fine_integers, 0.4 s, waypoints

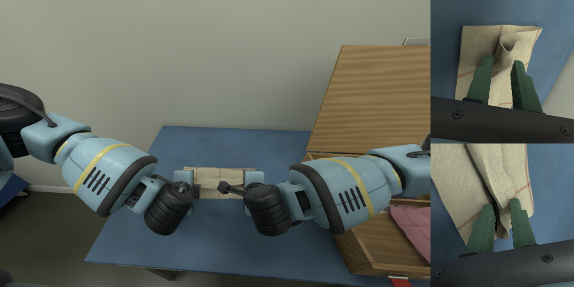R 485 -75 24, 71 3 -71, 70 5 71, 19. L 469 114 25, 70 5 -71, 71 4 70, 22. Base. Head 5 42. Camera 207 7 449, 74 6 -67, 9 -100 0
48542,-7520,2384,17012,18230,7406,1894,46901,11445,2542,17190,18256,7536,2232,0,0,0,860,7319

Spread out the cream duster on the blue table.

48979,-7492,2781,17101,18275,7332,2394,47333,11407,2997,17251,18287,7488,2235,-30,-22,-2,843,7316
